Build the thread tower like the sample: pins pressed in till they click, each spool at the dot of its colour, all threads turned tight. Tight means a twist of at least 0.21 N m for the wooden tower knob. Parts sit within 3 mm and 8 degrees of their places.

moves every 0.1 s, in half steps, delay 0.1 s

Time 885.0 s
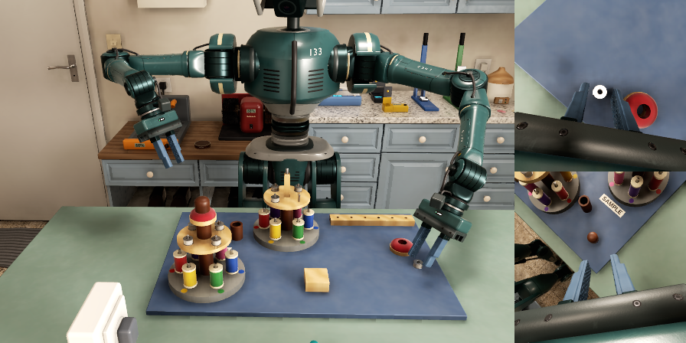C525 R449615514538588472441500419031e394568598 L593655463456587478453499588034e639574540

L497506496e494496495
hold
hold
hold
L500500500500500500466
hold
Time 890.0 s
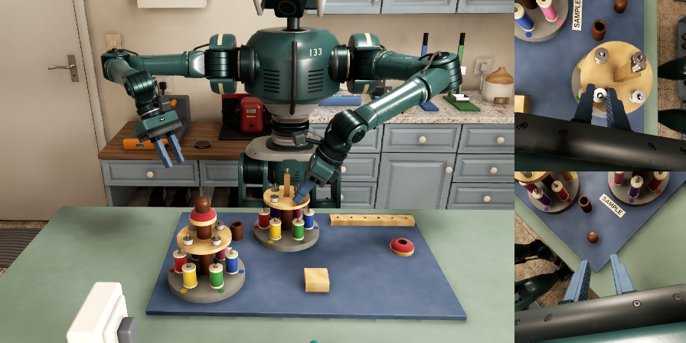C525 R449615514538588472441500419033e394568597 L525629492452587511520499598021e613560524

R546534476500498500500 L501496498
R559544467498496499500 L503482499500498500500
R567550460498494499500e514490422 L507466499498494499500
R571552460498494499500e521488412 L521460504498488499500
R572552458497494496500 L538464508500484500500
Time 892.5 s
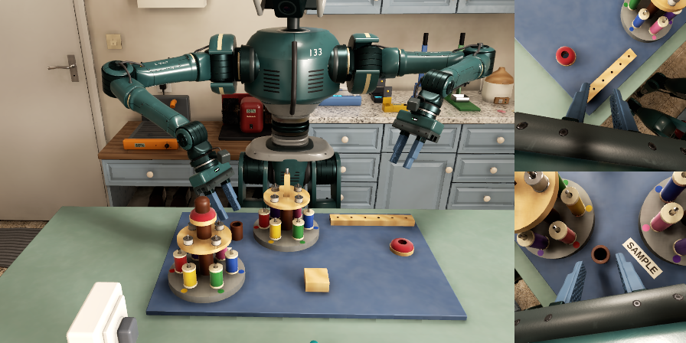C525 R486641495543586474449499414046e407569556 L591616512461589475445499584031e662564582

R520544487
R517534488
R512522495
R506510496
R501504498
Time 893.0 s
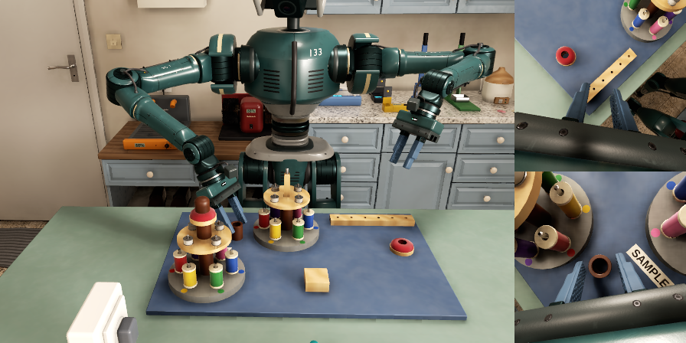C525 R490650493543586474449500414046e411573550 L591616512461589475445499584031e662564582

R500502500
hold
R500500500500500500460
R500500500500500500460
R500500500500500500460
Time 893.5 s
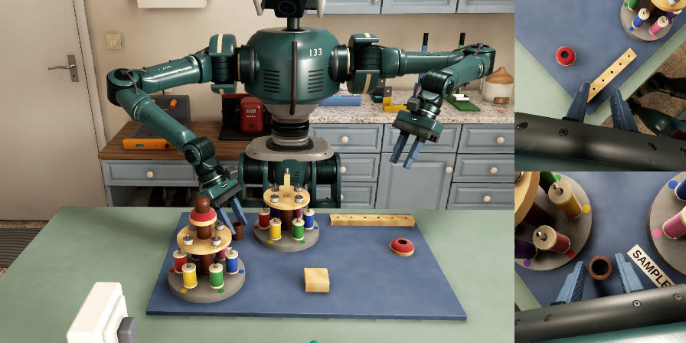C525 R490651493543586474449500414040e411574550 L591616512461589475445499584031e662564582

R500500500500500500465
hold
hold
R500490500
R500476500
R502452501e492474507
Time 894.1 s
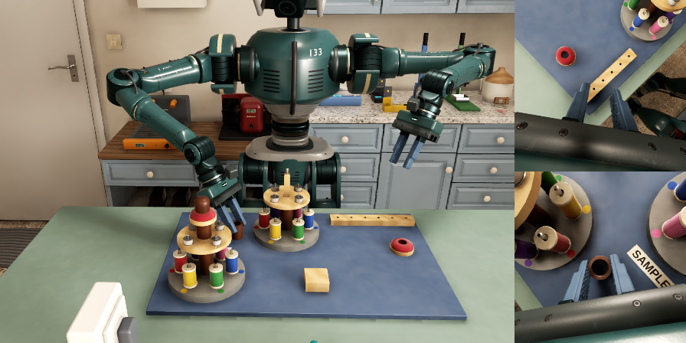C525 R490649493543586474449499414030e411573550 L591616512461589475445499584031e662564582

R508432502e493464505
R517416502
R530410504
R536408504
R542408505
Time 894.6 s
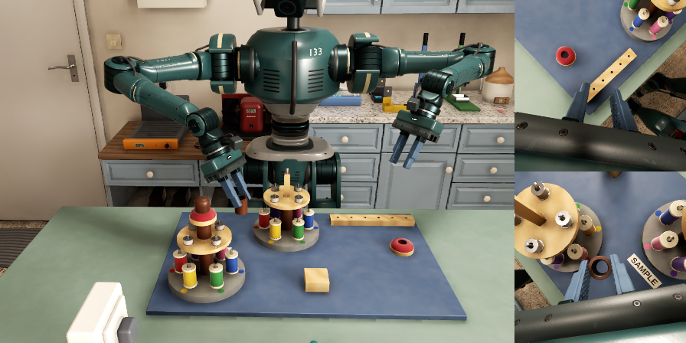C525 R495629493543586474449499414030e410565551 L591616512461589475445499584031e662564582

R546412507
R550414507e526454479
R553416506
R558418509
R560436510
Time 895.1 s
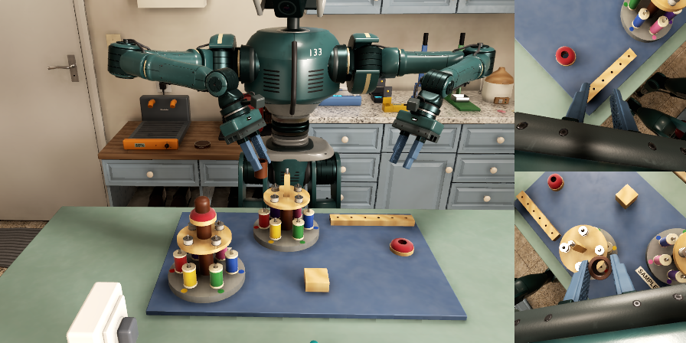C525 R507606495543587474449499414030e416554546 L591616512461589475445499584031e662564582

R562458511
R555484510
R543506508
R527520504
R512524504
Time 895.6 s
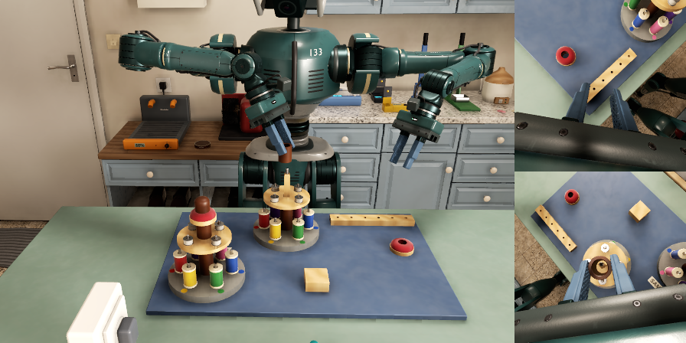C525 R521600498543586474449500414030e426549539 L591616512461589475445499584031e662564582

R504520502
hold
hold
hold
R498512499
R498524499e501504498
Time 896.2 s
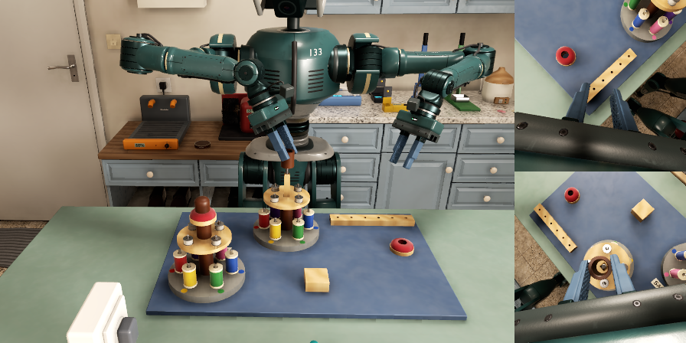C525 R522603498543586474449500414030e427550538 L591616512461589475445499584031e662564582

R500526500
R500520500
R500518500
R500518500
R500532500
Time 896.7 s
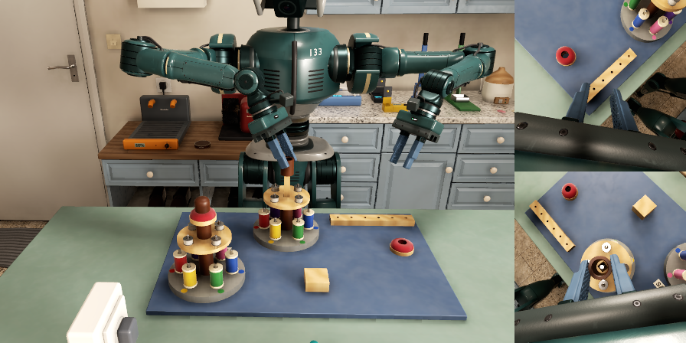C525 R522609498543586474449500414030e427552537 L591616512461589475445499584031e662564582

R500546500
R500556500
R500552500
R500540500
R500522500
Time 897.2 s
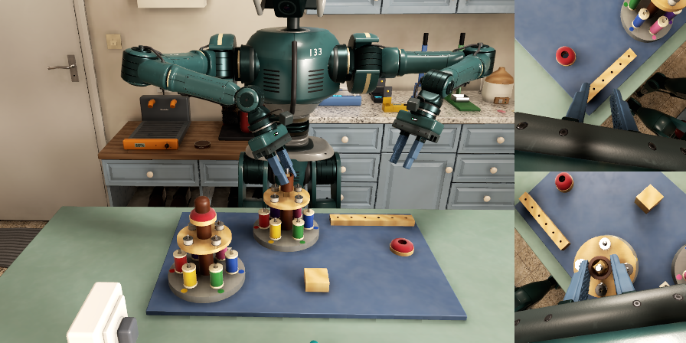C525 R522620498543586474449500414030e427557536 L591616512461589475445499584031e662564582

R500510500
hold
hold
R500500500500500500513 L502508492500500500538
L502518483
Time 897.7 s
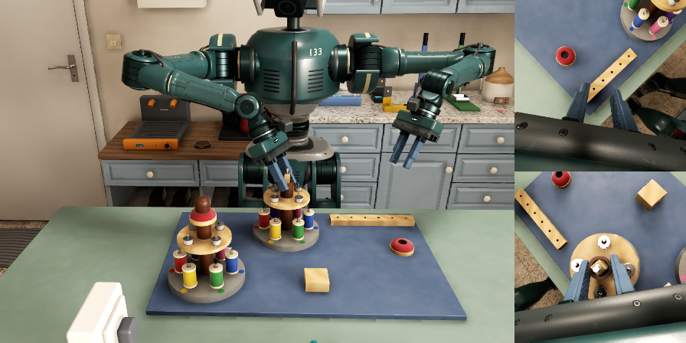C525 R522623498543586474449500414030e427559535 L591616512461589475445499584031e662564582

L503536468500498500500
R500498500 L504554453
R497484501 L506568438499494502500
R495466502e494478508 L507572428498492504500
R483450507e482472518 L506572425496492503500
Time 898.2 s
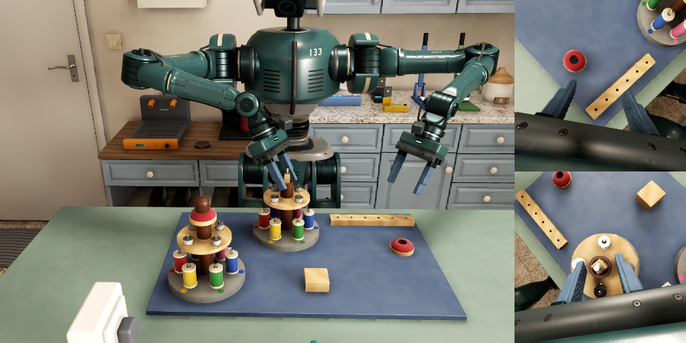C525 R522621498543586474449500414043e427559536 L592629500461588474443499582069e660562573

R471442514e470470530 L503568426496492503500
R446446522 L498562436497492501500
R428458529 L494550450499494502500
R412470532 L492536467
R408480532 L494524481
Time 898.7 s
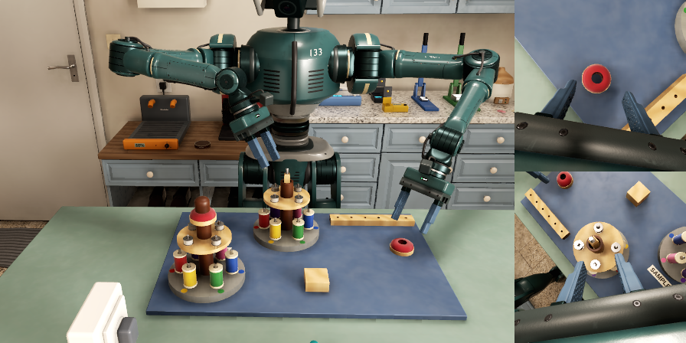C525 R509608503543586473449499414043e417553546 L592645484461587471438499579069e653564557

R404490531502502501500 L496512491
R403500525501504503500
R401512520503508504500e453522586
R400520513503510504500e460524585
R402528509503510504500e470528579
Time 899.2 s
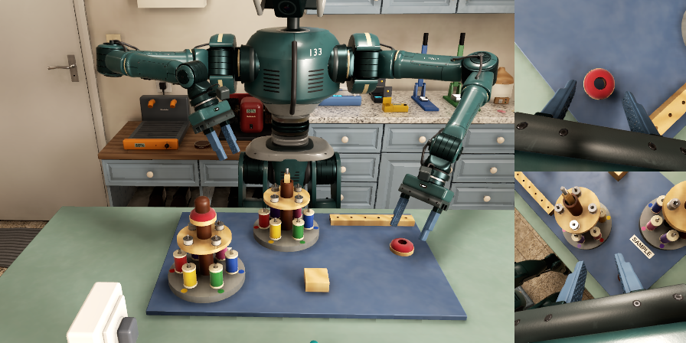C525 R483608509541587472445499416043e401558568 L591647482461587470438499579069e651565553

R403534507503508504500e476530575
R406530509
R408524510502502501500
R421514514
R436506517
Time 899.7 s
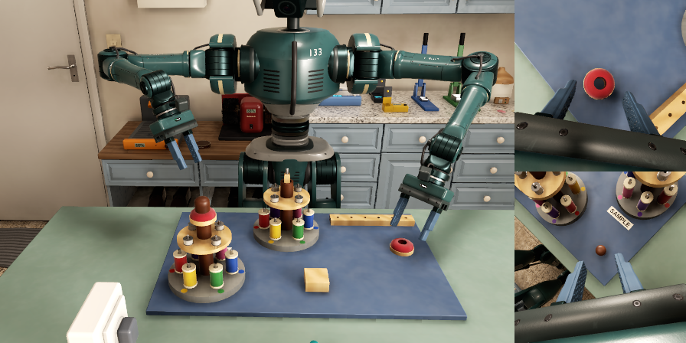C525 R458615512538588472441500419043e394566589 L591647483461587470438499579069e651565554

R457502514
R473500509
R487500503
R496500500
hold
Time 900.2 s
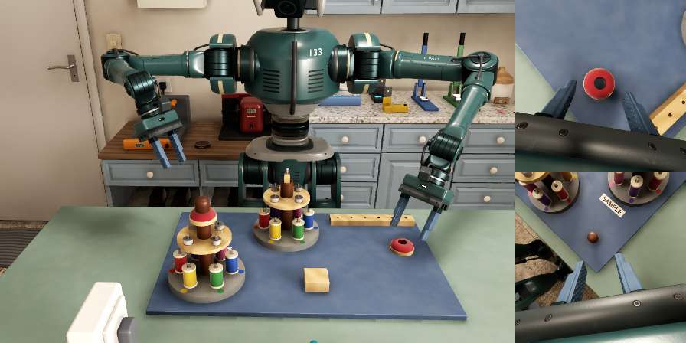C525 R449615514538588472441499419043e394569598 L591647482461587470438499579069e651565554

hold
L492518494
L484536488
L480542486
L485536486
L491522491
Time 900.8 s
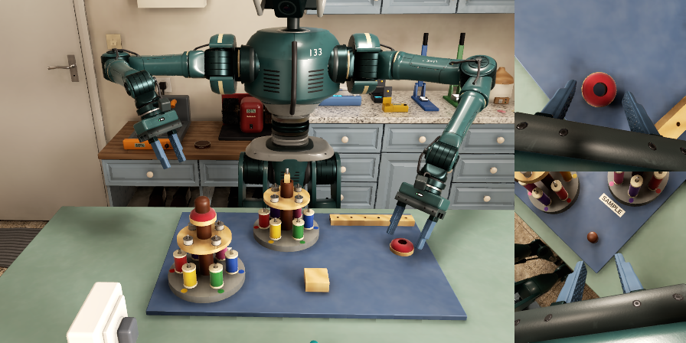C525 R449615514538588472441499419043e394569598 L588653480461587471438499579069e648567549

L496510496
L499502497498500499500
L500502500
hold
L500500500500500500460
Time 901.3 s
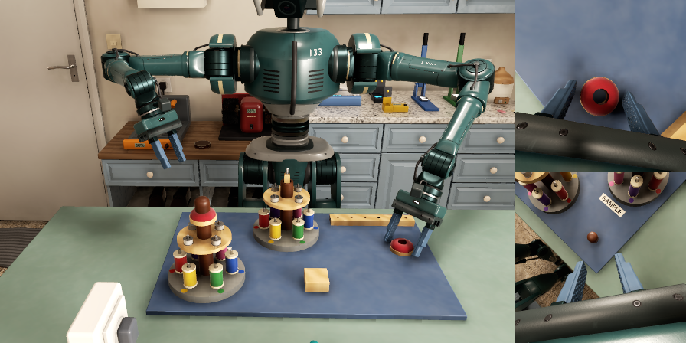C525 R449615514538588472441499419043e394569598 L587656479461587470438499579069e646569547

L500500500500500500460
L500500500500500500460
L500500500500500500460
L500496500500500500490
L497482501500500500490
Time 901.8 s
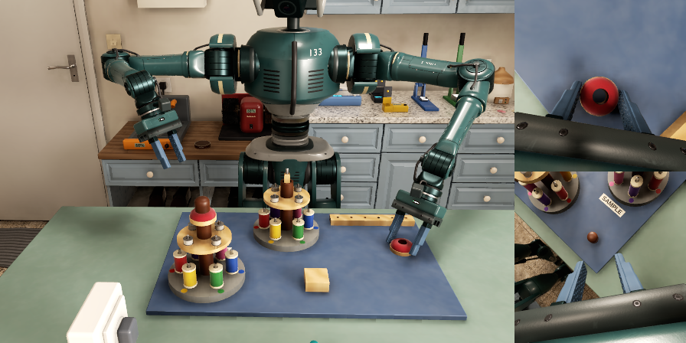C525 R449615514538588472441499419043e394569598 L587656479461587470438499579055e646569547

L493462501500500500490
L473444505
L451434509
L430428514
L419426515
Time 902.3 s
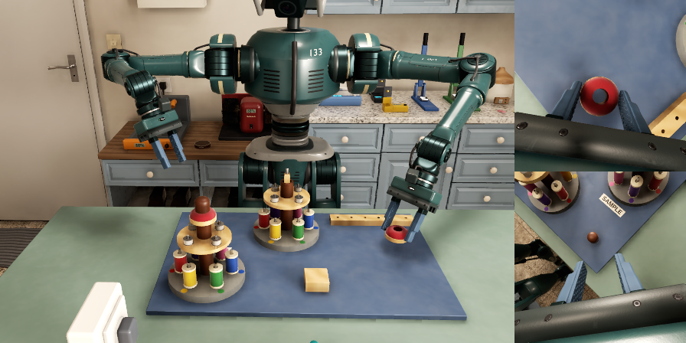C525 R449615514538588472441499419043e394569598 L582646480461587470438500578055e646564548

L414426515
L413428517e467456472
L415428518e462454472
L414430520e460454473
L416432521
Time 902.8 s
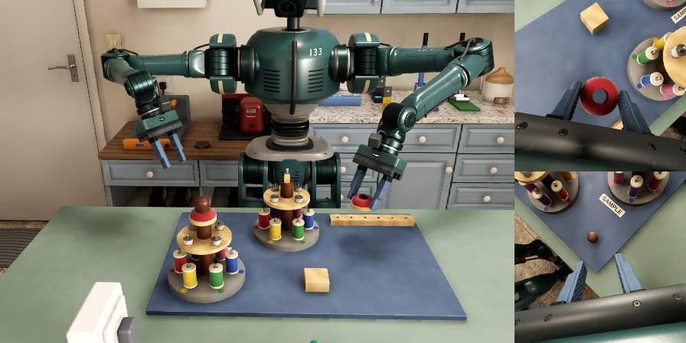C525 R449615514538588472441499419043e394568598 L560626484462587470438500578055e639553541

L415430522
L413432526
L411436531
L413452535e436454480
L413466535e432460480
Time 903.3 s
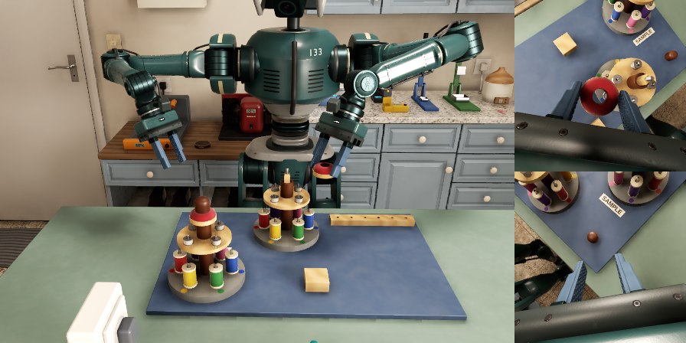C525 R449615514538588472441499419043e394569598 L537609490462587470438500578055e626542535

L423492533
L436514526
L458524517
L480524508
L494514504
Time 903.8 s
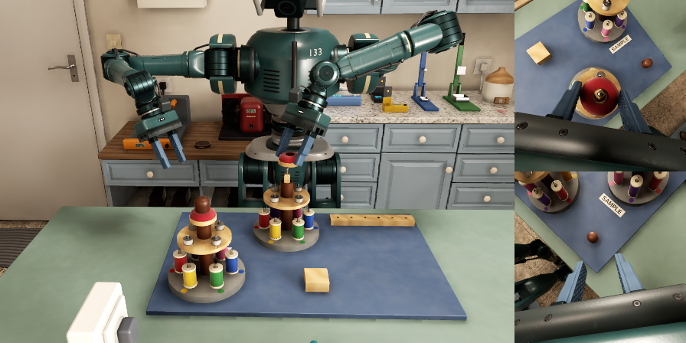C525 R449615514538588472441499419043e394569598 L519607498462587470438500578055e610537529

hold
L500500500
hold
L501502498
L501512498
L500524500
